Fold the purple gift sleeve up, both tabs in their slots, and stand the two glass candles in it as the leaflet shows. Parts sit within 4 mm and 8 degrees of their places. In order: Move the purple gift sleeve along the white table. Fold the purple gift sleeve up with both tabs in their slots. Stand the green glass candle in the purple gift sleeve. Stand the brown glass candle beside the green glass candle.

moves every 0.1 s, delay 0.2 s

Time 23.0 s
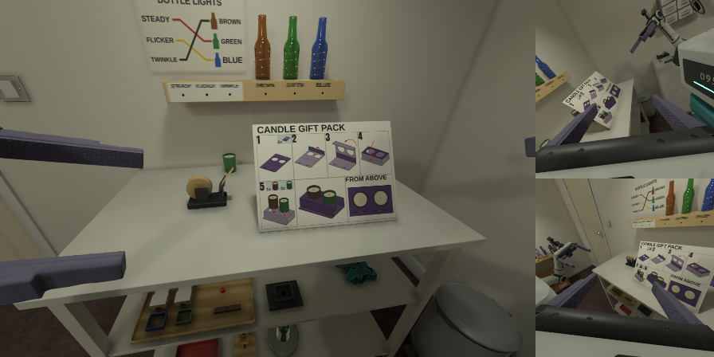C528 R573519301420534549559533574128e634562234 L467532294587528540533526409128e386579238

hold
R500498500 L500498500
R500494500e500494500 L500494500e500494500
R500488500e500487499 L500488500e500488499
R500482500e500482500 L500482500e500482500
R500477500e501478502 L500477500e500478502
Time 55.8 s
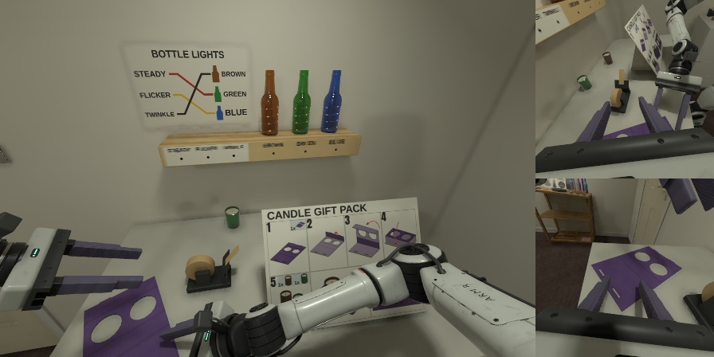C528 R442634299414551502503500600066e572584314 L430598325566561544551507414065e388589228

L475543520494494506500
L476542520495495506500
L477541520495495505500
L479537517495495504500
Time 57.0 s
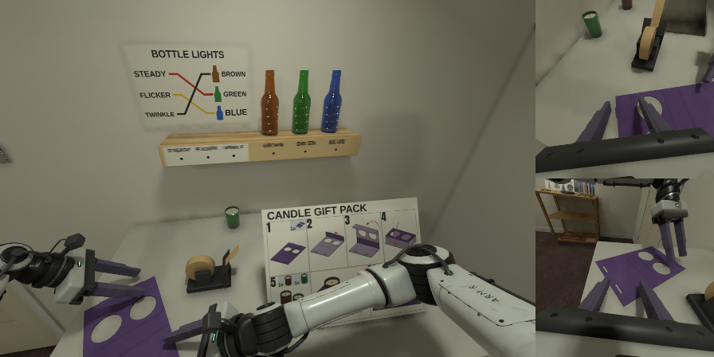C528 R443635298413550499499500600066e574584313 L409636342551577540562500421065e395586243

R499514501e502515491 L501512500
R499512501 L501510500
R499510501 L500509500
R500511502 L500508500
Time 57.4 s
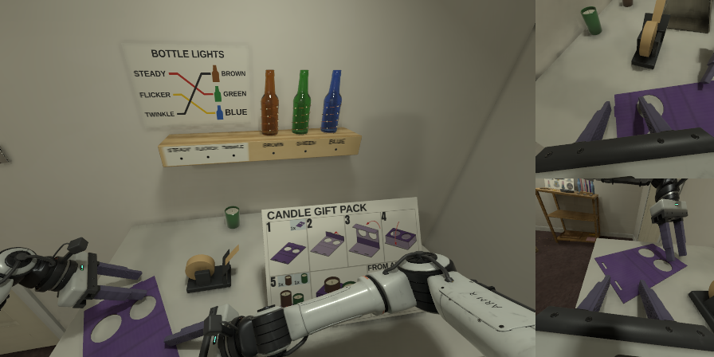C528 R443639299413550499499500600066e574588311 L409639342550577540562500422065e396587243

L500505500
R502511501
hold
hold
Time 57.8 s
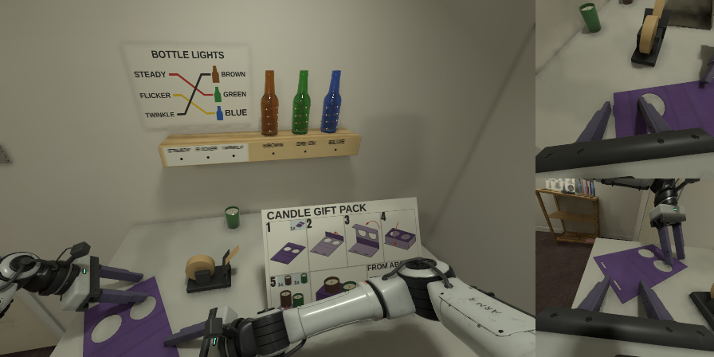C528 R442640300412548500499498600066e574590310 L409641343550577540562500422065e396588244

L502502497
L504500494
L504495495
R503511500 L504490497
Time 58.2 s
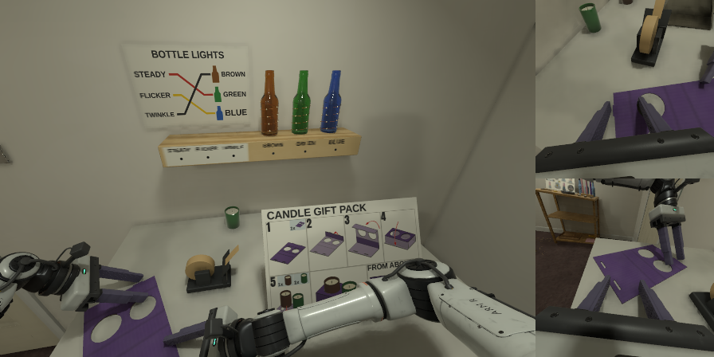C528 R442640300412548500499498600066e574590310 L409641342550577540562500422064e396588243

L504484496
L505479495498501498500e498497500
L506475494496501496500
L508472492494501495500
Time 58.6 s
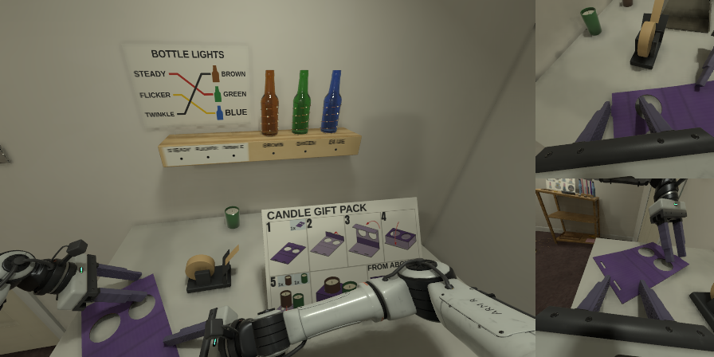C528 R442640299412548500498498600066e574590310 L410637341549577541563501422066e394588240

L509471490493501495500
L511474488492501494500
L511480488492501494500
L509487489493501494461
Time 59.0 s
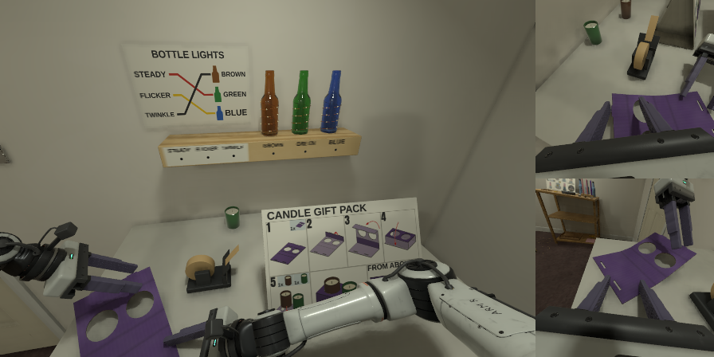C528 R442640299412548499498498600066e574590310 L411625339553576537563494423066e392585242

L506495493
hold
L503503497
hold
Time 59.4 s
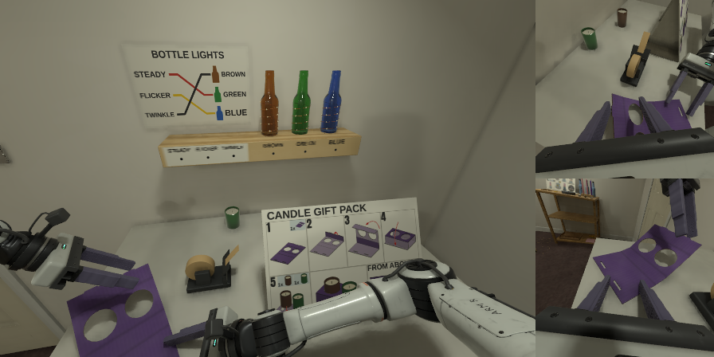C528 R442640299412548499498498600066e574590310 L414618336558575532562485423057e392583243

hold
L501502499499500500504
L500507500502501502500
L499514502506501504500
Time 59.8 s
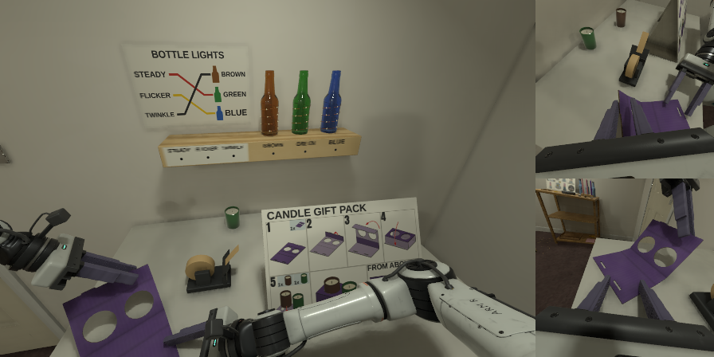C528 R442640299412548499498498600066e574590310 L414618335558575531562484423027e392583243

L498518503508500506500
L498518503508500507500
L497517504509500507500
L496517505509500508500
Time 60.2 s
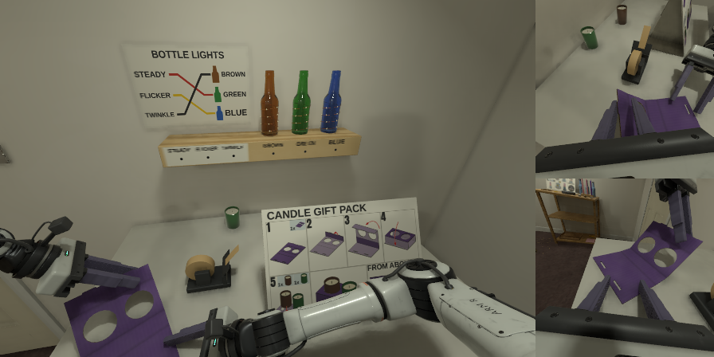C528 R442640299412548499498498600066e574590310 L414622336554576537563493422032e391586239

L496516505509501508500
L496515504509501508497
L497515503510500508500
L498514502510500508500
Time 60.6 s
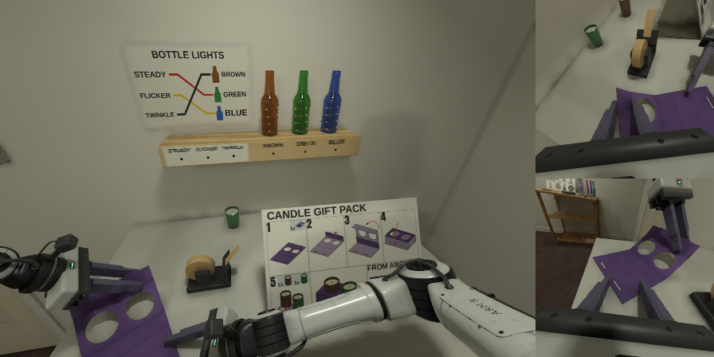C528 R442640299412548499498498600066e574590310 L412628339545576548562512423032e391590233

L499513501509501508500e503513483
L499513500509501508500
L500512500508500507500
L500510499506500506534
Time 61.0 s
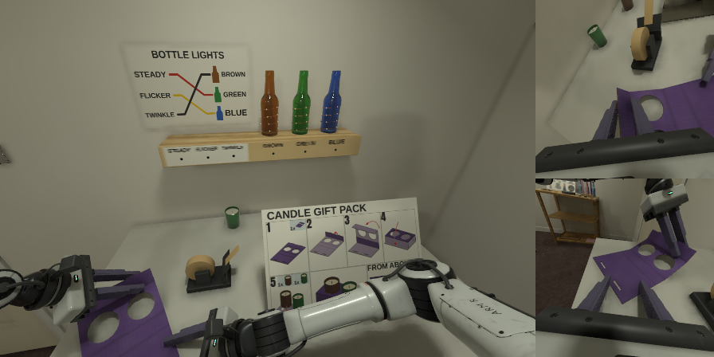C528 R442640299412548499498498600066e574590310 L410632340536572559560531426030e391595226

hold
L501505499500501501500
hold
hold
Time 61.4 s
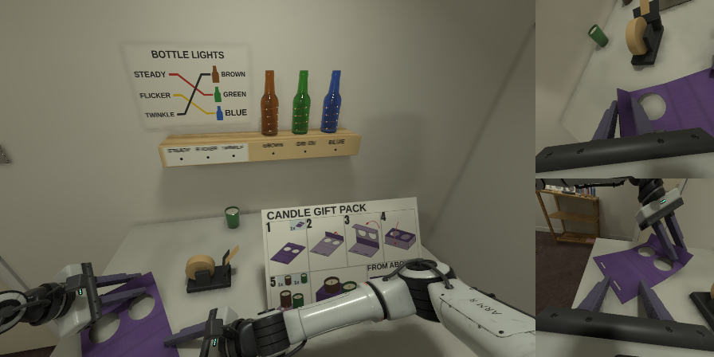C528 R442640299412548499498498600066e574590310 L410634341530569566557543430042e392598221

hold
L499501501
hold
hold
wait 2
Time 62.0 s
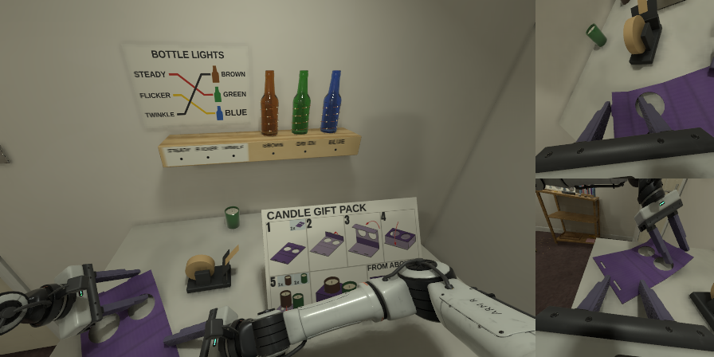C528 R442640299412548499498498600066e574590310 L410635340530569566556543429064e392598221

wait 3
L500503499497499497500
L501503496494499495500
L504499492491500494500
L508496487490500493500
L510498486490500492500
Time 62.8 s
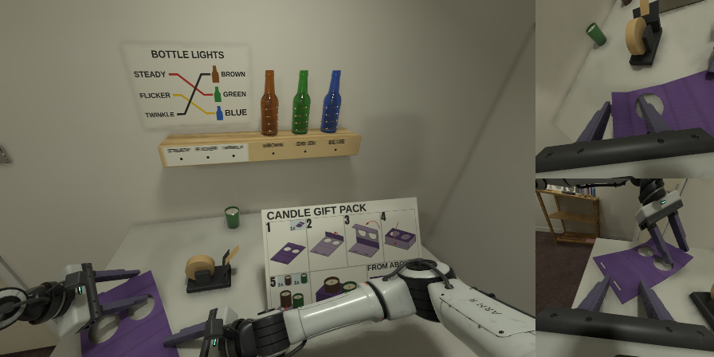C528 R442640299412548499498498600066e574590310 L411635340533571563559537428065e392597222

L511501486490500492500
L511503486489501493500
L511506485489501493500
L511510486490501493500
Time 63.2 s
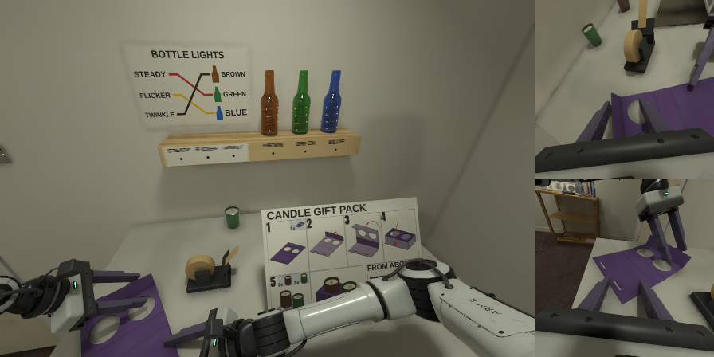C528 R442640299412548499498498600066e574590310 L414633335540574554562521425065e391595225

L511514486490500493500
L510516487490500493500
L508517489491501494500
L505518493492501495500
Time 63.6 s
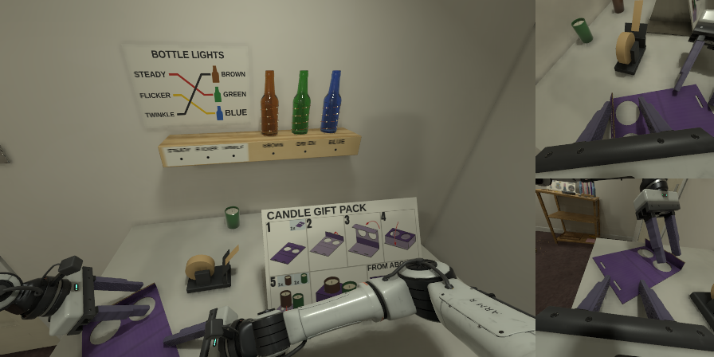C528 R442640299412548499498498600066e574590310 L418635330548576544564505423064e391595226

L502514496494500496500
L500501500
L495488504498501500512
L486485508498501500500
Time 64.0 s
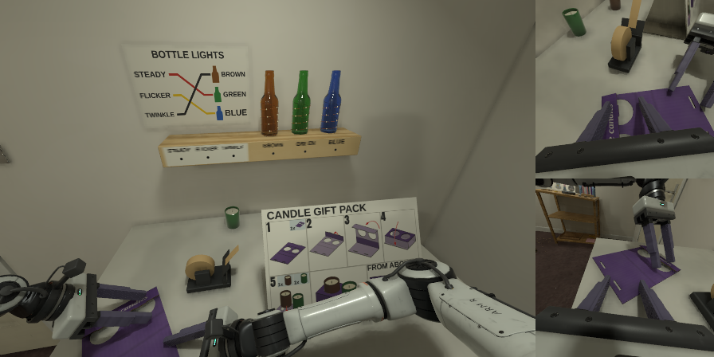C528 R442640299412548499498498600066e574590310 L420639328553576539563495423064e392595228

L478490509497500499500
L476503502497500498500
L479514493497500497500
L487517488
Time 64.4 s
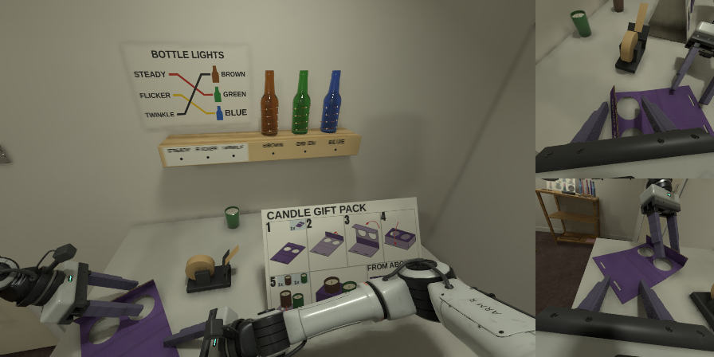C528 R442640299412548499498498600066e574590310 L413634331554576536563492422076e391591233

L495511488
L501499490501499501500
L505487492502500502500
L508477490502500502500e494501485
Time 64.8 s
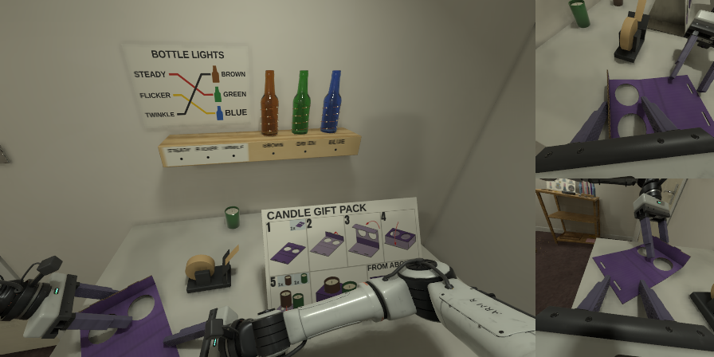C528 R442640299412548499498498600066e574590310 L409639326555576534563489423076e390591231

L511474486502500502500
L516478479
L520486475
L520501476
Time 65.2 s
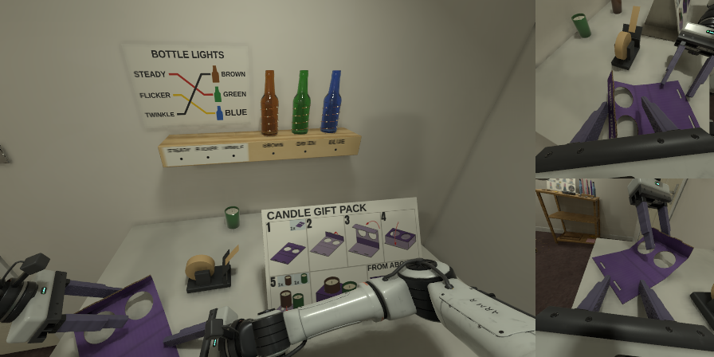C528 R442640299412548499498498600066e574590310 L412628321551576539564496423077e387591223

L516513481498502499460
L510512489498502499460
L504506496499501499460
L501503499499500499466
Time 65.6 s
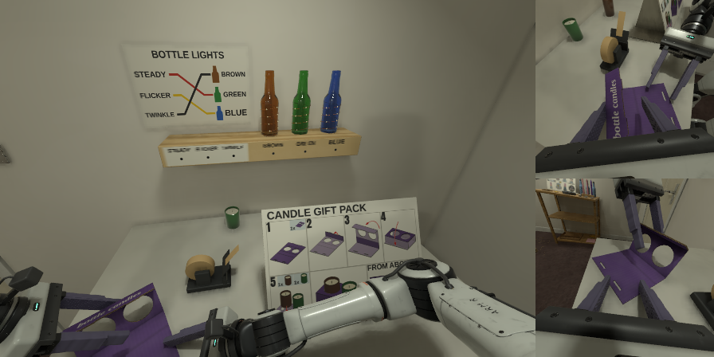C528 R442640299412548499498498600066e574590310 L419628313551577539563496423076e385592214

hold
L500502500
hold
hold
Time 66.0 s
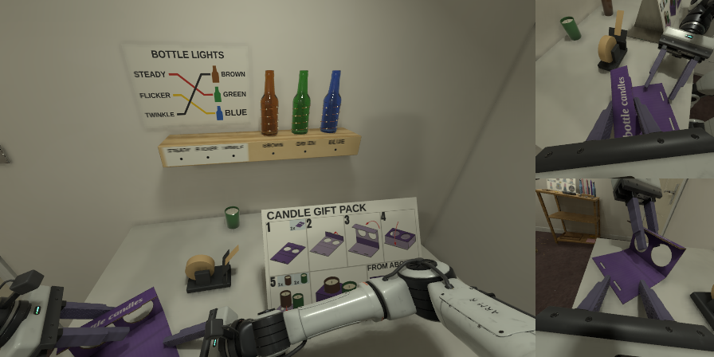C528 R442640299412548499498498600066e574590310 L419628313552576538564495423043e385593214

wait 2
L502501498503501502500
L503500495506501505500
L505498493510500508500
L506497491512500510500
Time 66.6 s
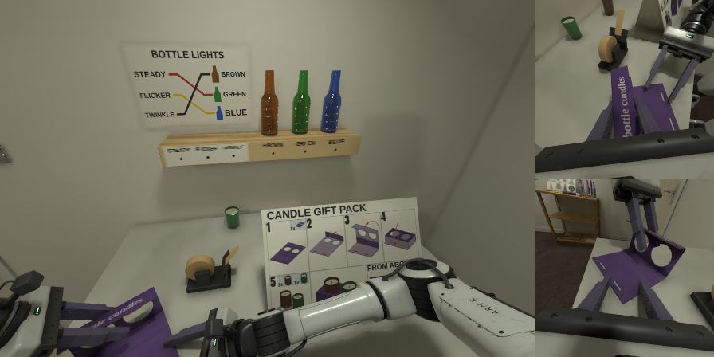C528 R442640299412548499498498600066e574590310 L419628312550577540564498423043e385593212

L507496489513500511500
L507496489513501511500e500499469
L508496488513501511500
L509497487514502511500
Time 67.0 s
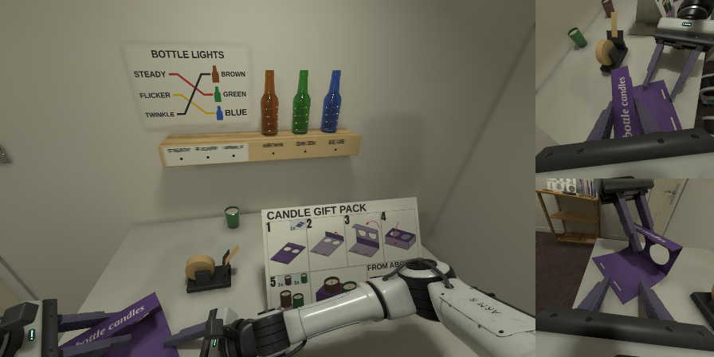C528 R442640299412548499498498600066e574590310 L422627309538575554564521426043e384592200

L511498486514502511500
L512500485513502511500
L513502484512503510500
L513504484511503509500
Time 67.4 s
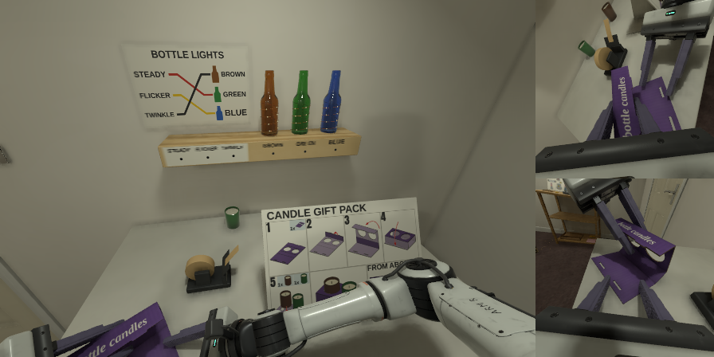C528 R442640299412548499498499600066e574590310 L426626304524567570558548434043e386592186

L512505486509503507500e517506474
L509505489505503505500e515506481
L501504498e505502495
L495503506497502499500e494498508
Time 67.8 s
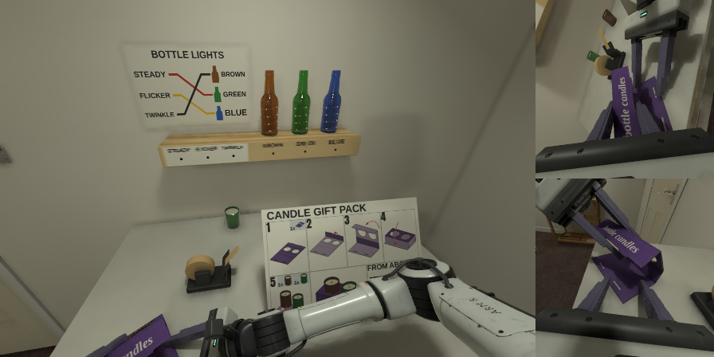C528 R442640299412548499498498600066e574590310 L431626298515556582549567445043e394596173

Re500505497 L492503509496502498500e489496513
L493503508496501498531
L495503505
hold
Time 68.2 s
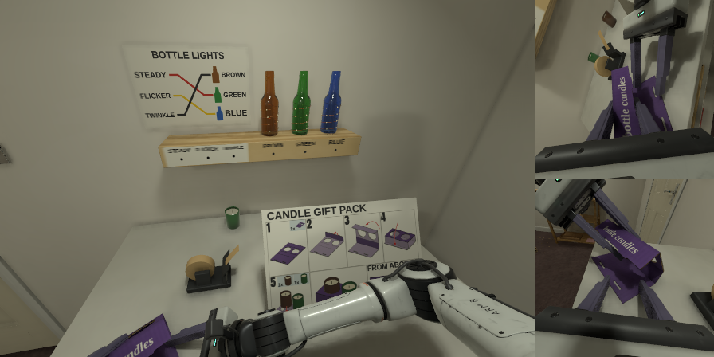C528 R442640299412548499498498600066e574590309 L430626300516556582548568444043e395597174

L499502501
hold
hold
R503510501 L500501500
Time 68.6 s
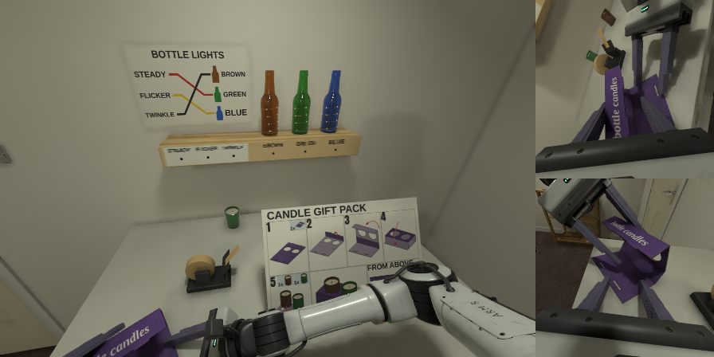C528 R442640299412548499498498600066e574591309 L429627301517557580549566443074e394597176

R508508495498500497500 L503503497497500498500
R513505489498499497500e510501497 L506506493495500495500
R510506490e508503496 L508507490494500494500
R504507496498499498500e502503497 L508507489493500494500
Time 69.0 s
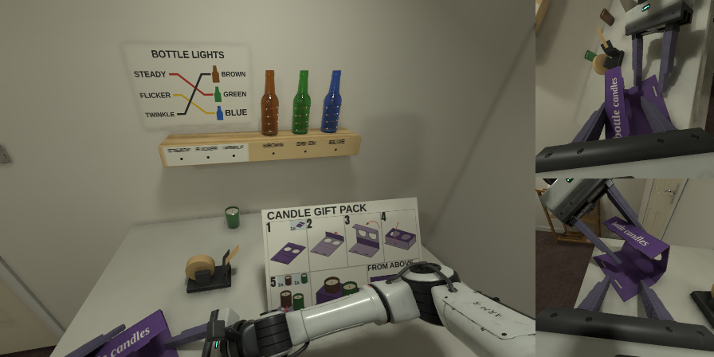C528 R444640298412548499497498600066e575591309 L430627300518559579550563441074e394597176

R502508499e500502498 L508508490492501495500
Re499500500 L507509491492501495500
L507508492493500495500
L506509493494500495500
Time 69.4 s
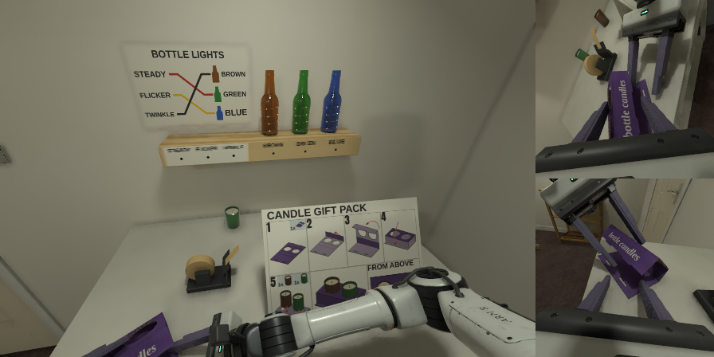C528 R445640296412548497496498600066e578592307 L433630295523565572555553435074e392595176

L505509494495500495500
L503509495495500496482
L499505500498500499500
L495501505501500502500
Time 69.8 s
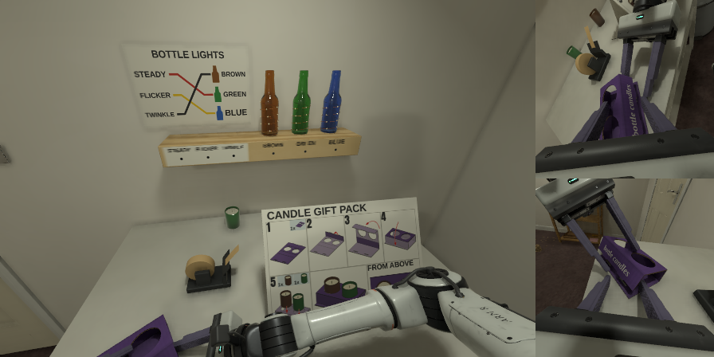C528 R446640296412548497496498600066e578592307 L436632292528568568558544432074e391595176

L496500504
hold
hold
L499501501
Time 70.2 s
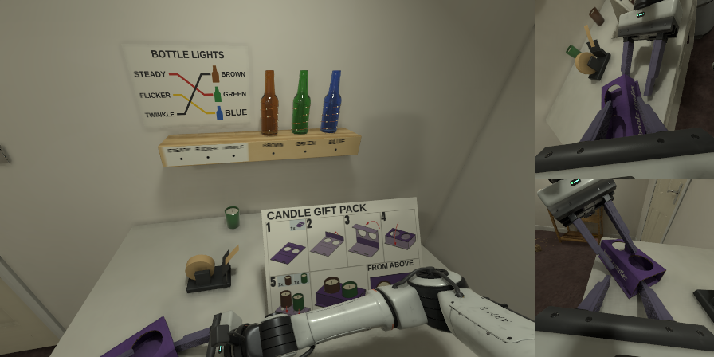C528 R446640296412548497496498600066e578592307 L435632293527568568558545432056e391595177

hold
hold
L499505501503500503500
L499508501506500505500
